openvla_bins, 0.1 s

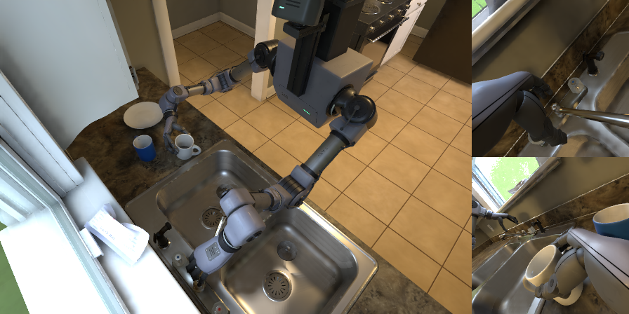R -225 -57 1157, 72 69 0, -60 62 -50, 75, tips 15 4 125, 25 95 127, 5 92 125, -15 91 122, -37 91 108. L -78 306 786, -1 62 79, 92 -30 25, 80, tips 15 1 124, 25 -94 125, 5 -94 125, -15 -95 122, -38 -94 107. Base. Camera 950, 1 -62 -78

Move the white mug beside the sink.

128 128 128 128 128 128 198 129 127 128 128 129 128 128 128 128 128 129 128 128 129 127 128 128 128 128 128 128 213 128 128 128 128 128 128 128 128 128 128 128 128 128 128 128 128 128 128
